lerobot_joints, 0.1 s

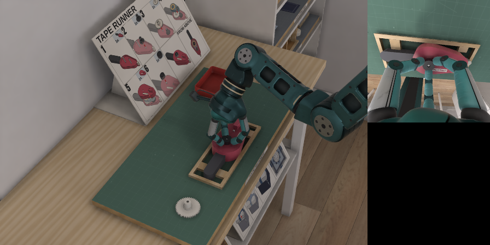R joints 5 19 82 40 -96 99, 497 31 74, 1 0 -100, -14 -99 0, 22, tips 0 -19 151, 17 10 152, -17 10 151. Torso joints 766. Camera -172 821 1098, 53 -50 -68, -71 -70 -3
{"j1.pos": 5.4, "j2.pos": 19.1, "j3.pos": 81.8, "j4.pos": 40.1, "j5.pos": -96.3, "j6.pos": 99.0, "grip.pos": 15, "thumb_x.pos": 0.0, "thumb_y.pos": -19.3, "thumb_z.pos": 151.2, "index_x.pos": 16.5, "index_y.pos": 9.5, "index_z.pos": 151.6, "middle_x.pos": -17.0, "middle_y.pos": 9.8, "middle_z.pos": 151.5, "t1.pos": 766.3}

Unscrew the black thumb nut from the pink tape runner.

{"j1.pos": 4.7, "j2.pos": 25.4, "j3.pos": 71.8, "j4.pos": 39.1, "j5.pos": -109.9, "j6.pos": 77.2, "grip.pos": 5, "thumb_x.pos": 0.0, "thumb_y.pos": -9.3, "thumb_z.pos": 147.2, "index_x.pos": 3.5, "index_y.pos": 2.5, "index_z.pos": 144.6, "middle_x.pos": -4.0, "middle_y.pos": 1.8, "middle_z.pos": 144.4, "t1.pos": 766.3}
